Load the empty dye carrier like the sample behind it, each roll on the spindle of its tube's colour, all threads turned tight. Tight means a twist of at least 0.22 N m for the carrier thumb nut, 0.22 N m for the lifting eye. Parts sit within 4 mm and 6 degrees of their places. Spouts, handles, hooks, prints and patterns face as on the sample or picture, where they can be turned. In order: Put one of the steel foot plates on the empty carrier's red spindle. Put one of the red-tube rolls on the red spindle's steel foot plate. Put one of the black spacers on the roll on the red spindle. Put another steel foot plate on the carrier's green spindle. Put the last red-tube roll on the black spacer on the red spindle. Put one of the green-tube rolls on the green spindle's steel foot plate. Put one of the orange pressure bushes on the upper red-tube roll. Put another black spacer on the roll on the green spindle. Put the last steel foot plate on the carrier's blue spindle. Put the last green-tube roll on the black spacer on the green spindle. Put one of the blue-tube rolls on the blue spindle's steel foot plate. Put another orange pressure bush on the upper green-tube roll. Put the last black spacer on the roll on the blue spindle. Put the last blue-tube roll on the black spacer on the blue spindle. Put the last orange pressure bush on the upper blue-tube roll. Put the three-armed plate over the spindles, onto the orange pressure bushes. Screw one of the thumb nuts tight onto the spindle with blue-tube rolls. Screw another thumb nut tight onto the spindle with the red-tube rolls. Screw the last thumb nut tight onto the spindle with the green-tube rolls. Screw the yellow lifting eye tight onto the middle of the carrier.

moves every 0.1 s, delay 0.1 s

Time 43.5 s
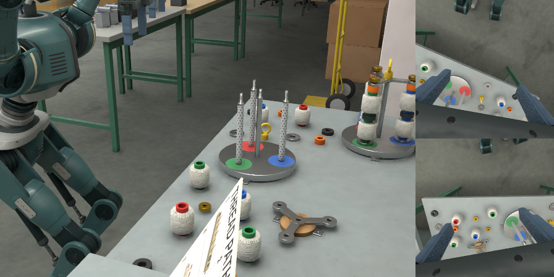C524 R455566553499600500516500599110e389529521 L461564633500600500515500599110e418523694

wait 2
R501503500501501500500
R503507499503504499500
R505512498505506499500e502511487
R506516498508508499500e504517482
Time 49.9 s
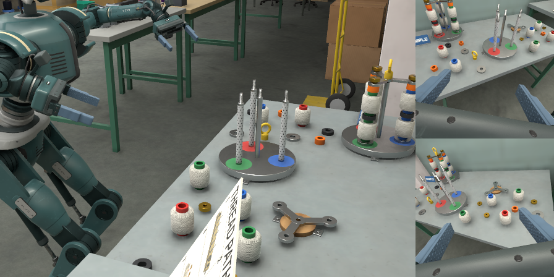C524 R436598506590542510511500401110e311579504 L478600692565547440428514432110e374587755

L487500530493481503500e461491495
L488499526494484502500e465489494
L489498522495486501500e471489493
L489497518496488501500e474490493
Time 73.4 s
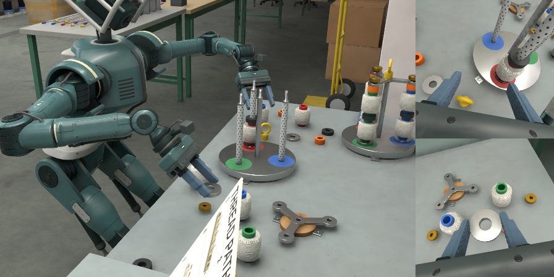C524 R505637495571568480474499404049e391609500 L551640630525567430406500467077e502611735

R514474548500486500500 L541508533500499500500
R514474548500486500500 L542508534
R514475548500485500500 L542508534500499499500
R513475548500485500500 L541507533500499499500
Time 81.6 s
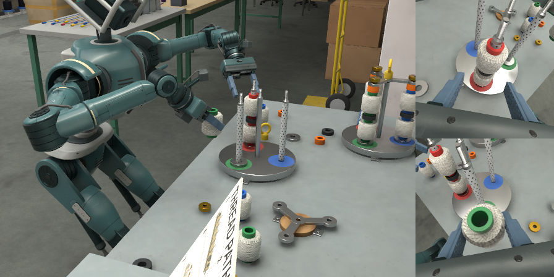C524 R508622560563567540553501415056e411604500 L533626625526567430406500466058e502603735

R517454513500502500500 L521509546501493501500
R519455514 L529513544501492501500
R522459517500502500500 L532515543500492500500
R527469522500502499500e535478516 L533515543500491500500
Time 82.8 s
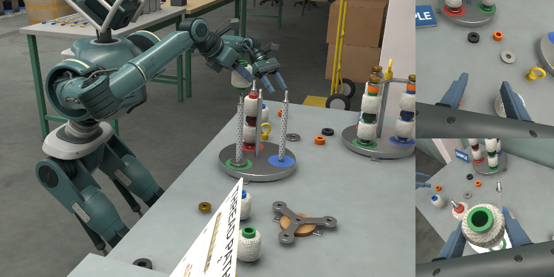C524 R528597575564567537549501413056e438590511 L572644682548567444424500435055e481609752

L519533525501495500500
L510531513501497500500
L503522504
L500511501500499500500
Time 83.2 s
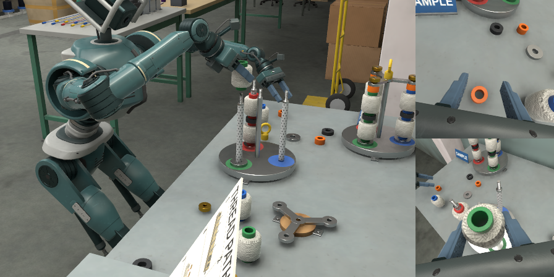C524 R528598575564567537549501413056e438590511 L577657689551567446428500431055e482611751

hold
L500500500
hold
R500501500 L500501500
R500506500 L500505500
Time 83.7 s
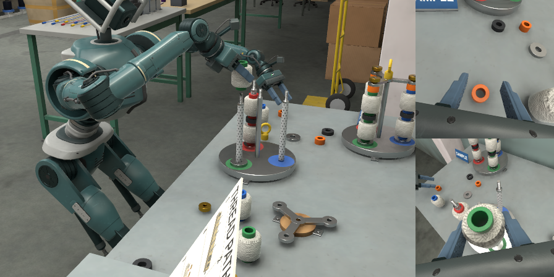C524 R528598575564567537549501413056e438590511 L577658689551567447428500431055e482611751

R500512500 L500512500
R500520500 L500521500500500499500
R500526500 L500526500
R500532500 L499522500
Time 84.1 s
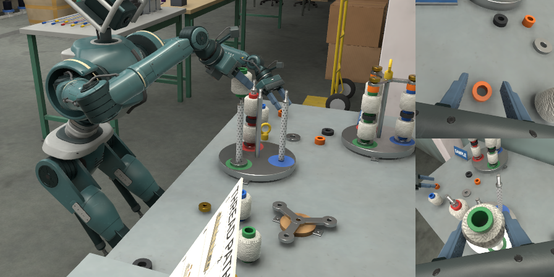C524 R528606575564567537549501413056e437594509 L577666689552567447428501431055e483613751

R500538500 L499514500500500500460
R500543499 L500507500500500500460
R500546499 L500503500500500500460
R499548500e496517497 L500501500500500500460
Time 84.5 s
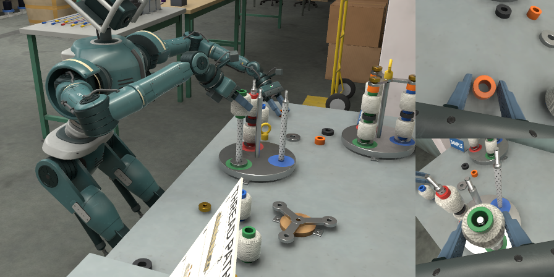C524 R528624575564567537549501413056e435602507 L577670689552567447428501431035e484613750

R499548500e495516498 L500500500500500500464e501498500
R500547500 Le501496500
R500545500 L500499500
R499538500 L500493500
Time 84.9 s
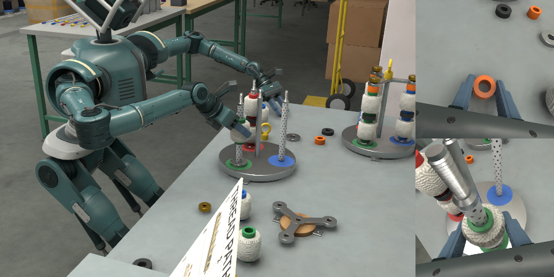C524 R527643575564567537549501413056e434608506 L577670689552567447428501431035e484613750

R499528500 L500483499
R500519500 L497470493500501500500
R500513500499501500520 L493461485500502500500
R500507500 L489460474500504500500
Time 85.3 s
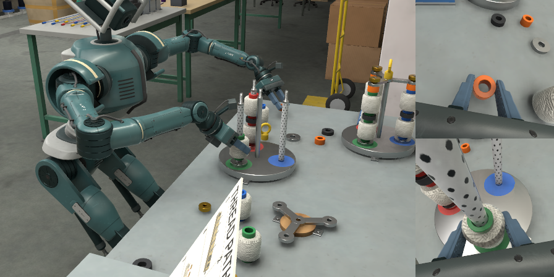C524 R527654575565567536549500413061e434615506 L576658686551567446427501432034e482611751

R500503500500500500500 L485465465500506500500
L482469460499506500500
R499500499 L482469460499506501500
R493497496 L482469461500506500500
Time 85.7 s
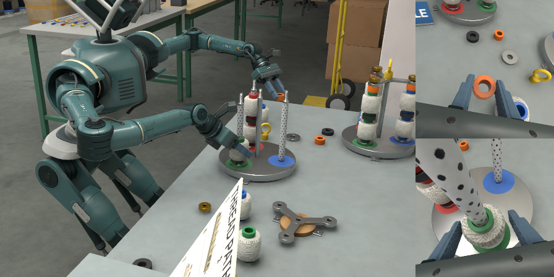C524 R527655575565567536549500413076e434615506 L568643669546567441421500438034e485609750

R486495492 L482469460500506500500
R475492483 L482469460500506500500e516492487
R468492475500501500486 L482469460500506500500e518490486
R469495465500504500500 L482469460500507500500e519490484
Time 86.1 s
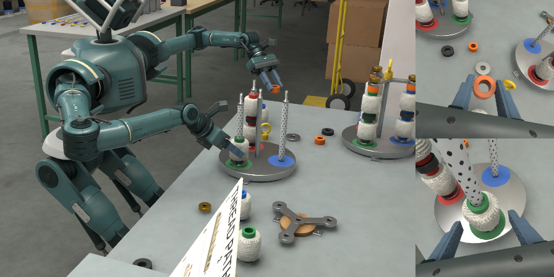C524 R517652568565567536548500412073e421613502 L560630652541567438416500445034e492606744

R474499458500506500500 L482469461500507500500e520488481
R477502454500506500500 L482469461500506500500
R478503453500507500500 L482469461499506500500
R479503451500507501500 L482469460499506500500
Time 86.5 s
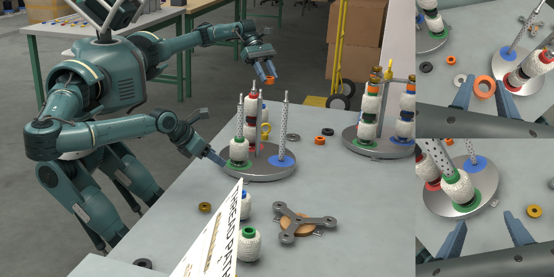C524 R506653548568567529539500408062e400612500 L552616635535567434411500454034e501601736

R479503452500507501500 L482470460500506500500
R479504451500507500500 L482472459500506500500
R479504451500508500500 L481476457500506500500
R479503452500508500500 L480484457500506500500e514483469
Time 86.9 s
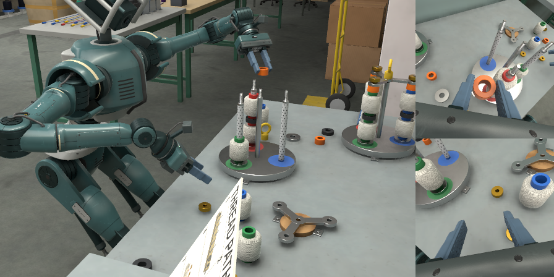C524 R497654527571567522529500404062e384611502 L544604617528567431407500462034e509594722

R479503452500507500500 L481492459500505500500
R479504452500507500500 L486497468499504500500
R479503452500507500500 L491501479
R478503452500507500500 L496502491
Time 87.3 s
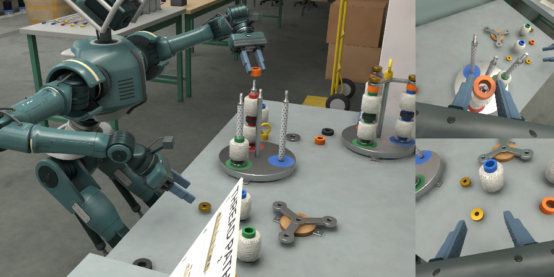C524 R487656506573567514518501402062e373608506 L538602603524567430405500467034e513590712

R479503452500508500500e485501506
R478504452500508501500 L500500500
R479503453500507501500
R478503452499507500500
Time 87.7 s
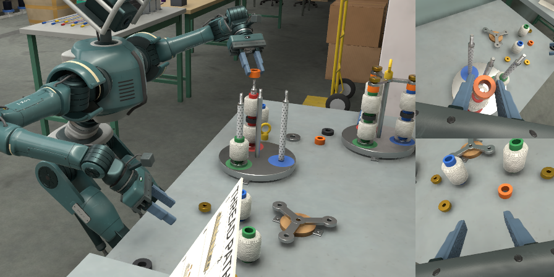C524 R478657485574567506507501400062e368608508 L537602602524567429405500467034e513590711

R478504452499508500500
R479503453500507500500
R482503458500506500500
R487502469500505500500
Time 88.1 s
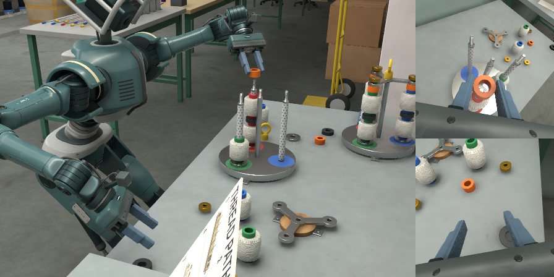C524 R469658464574567498497500400062e367608508 L537602602524567429405500467034e513590711

R491501481500503500500
R495501491
R499500498500501500500
hold
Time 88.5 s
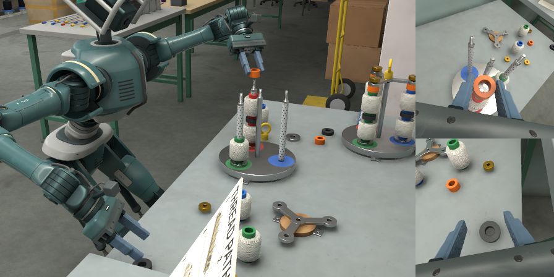C524 R466659460574567496494501400062e367608508 L537603602524567429405500467034e513590711

R500500500
R500501500 L500501500
R500506499499500501500 L500505500
R500513499 L501510501501500500500
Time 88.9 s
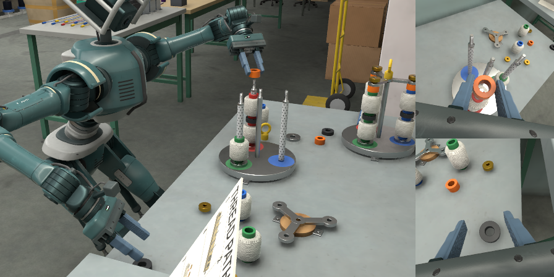C524 R466659459574568495494500400062e368608508 L537603602524567429405500468034e513591711

R500522500 L501517501
R500526500 L500521500
R500522500 L500522500
R500515500500500500460 L500520500
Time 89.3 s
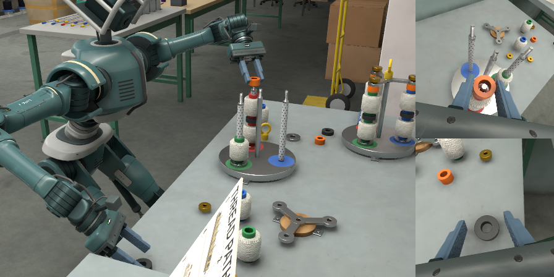C524 R466669459573568495494500400062e370609507 L537612602524567430405500467034e514594713

R500508500500500500460 L500516500
R500503500500500500460 L500512500500500500520
R500501500500500500460 L500506500
R500500500500500500460 L500502500
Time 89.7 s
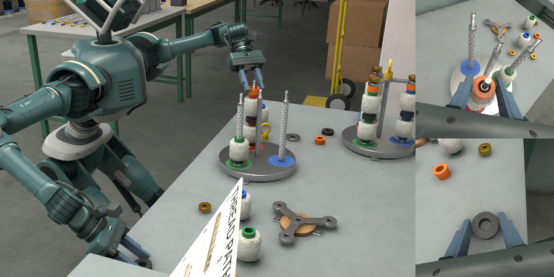C524 R466671459573568495494500400043e370609507 L537617602524567430405500468048e514597713

R500500500500500500490
R500500500500500500490
R500500500500500500490
R500499500 L500500501
R500492500 L498498507
R501482502 L495496515
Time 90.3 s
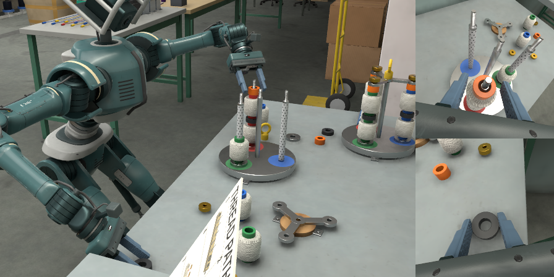C524 R466671459573568495494500400043e370609507 L537617603524567430405500468054e514597715

R505469509500499500500 L493494525500501500500
R509462518500497500500 L493496532500502500518
R515465530500495500500 L503505528500504500500
R521471539500494500500 L516518520500506500500
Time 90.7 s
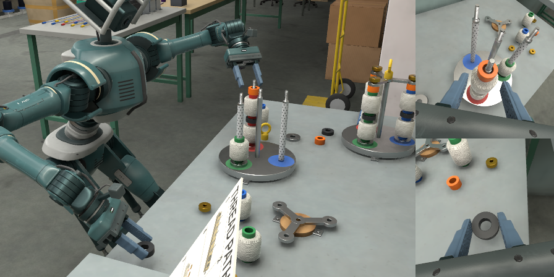C524 R469657465573568497497499400043e367607508 L535615614523567429405500469061e509599725

R524475544501494500500 L527528515500509501500
R524475545501493500500 L532532514500510500500
R523475544500493500500 L533533514500510500500e501515500
R523475544500494500500e511504494 L533534514500511500500
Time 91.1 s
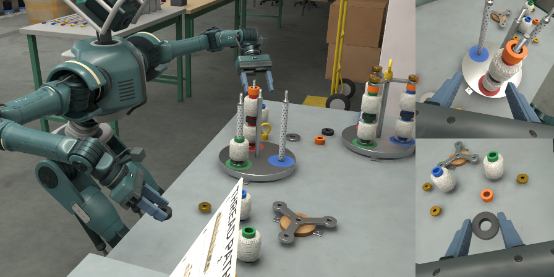C524 R479646484573568505506500400043e369607507 L547627621513567427402500482072e508607727

R523475544500494500500e515507493 L533535513500511499500
R523476544500493500500 L533535513500511499500
R523475543501493499500 L533533513500510500500
R523475544501493500500 L533534514501510500500
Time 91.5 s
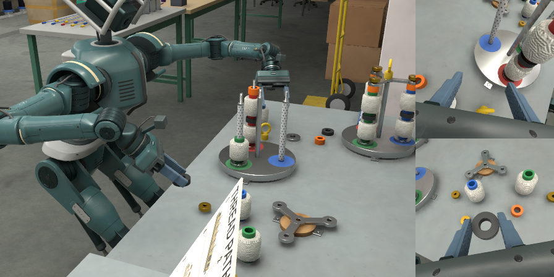C524 R490635503572568511516500401043e377609504 L561642627501567426400500499072e511615721

R523475544500493500500 L531532513501510499500
R523475543500494500500 L528528512500509499500
R522475543500494500500 L520521509500506499500
R522475544500493500500e538495496 L513513506500503500500
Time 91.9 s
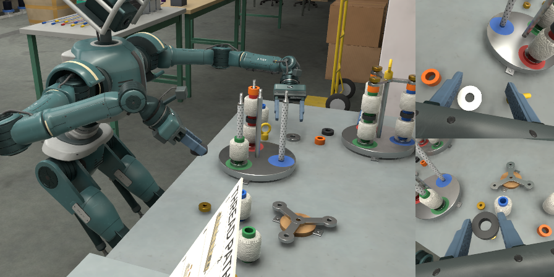C524 R500624522571568519525500403043e392610500 L574656632490567427401500513072e516620711

R522475544500493499500e541492498 L506505503500501500500
R523475543500494499500e542491500
R523476544501494500500e545491503
R523475544501493500500e547488507
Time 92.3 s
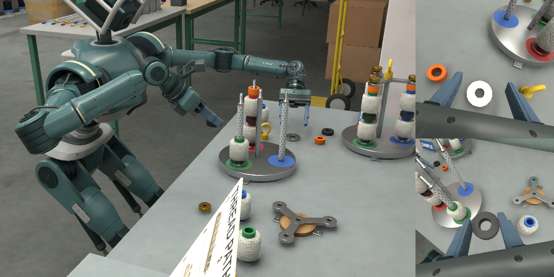C524 R510613541569568526535500406043e411606500 L576658633489567427401500515072e516621709

R523478544500493500500e545486510
R523481545500494500500
R523488546500494499500
R522494544500495499500
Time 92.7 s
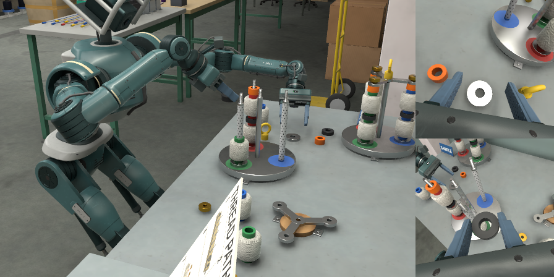C524 R520604561566568532544500410043e431600506 L576658633489567427401500515072e516621709

R517499532500496500500
R511501521
R505502510
hold
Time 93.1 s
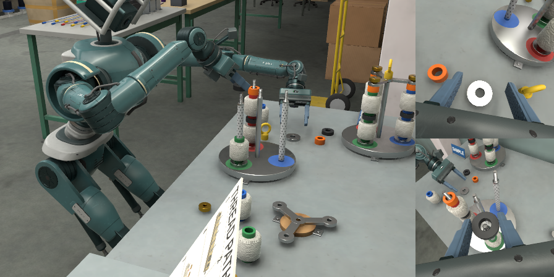C524 R527604574564568535548500412043e440598510 L576658633489567427401500515072e516621709

hold
hold
hold
R500506499 L500506500
R499512499501500499500 L501513500
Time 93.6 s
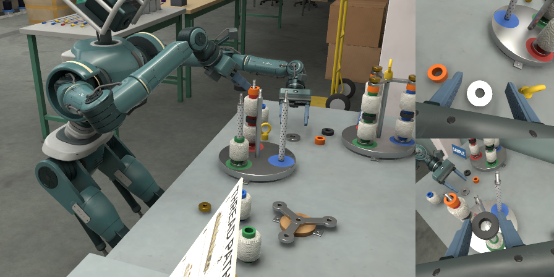C524 R527604574564568536548500412043e439599510 L576658633489567427401500515072e516621709

R500520500 L501522499
R500527500 L500526499
R500534500 L500523500
R500538499 L500515500500501500460
